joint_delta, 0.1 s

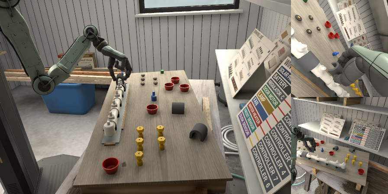R joints -15 1 130 -35 -101 3, 502 -12 855, -8 -39 -92, 98 -21 0, 35, tips 19 29 149, 30 83 149, 8 82 150, -14 52 67. Torso joints 566. Base. Camera 396 -1098 1264, 19 88 -44, 97 -24 -7

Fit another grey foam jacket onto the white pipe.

R503465492493526531485t500510498i500495499m500494498r500500500 B500500500
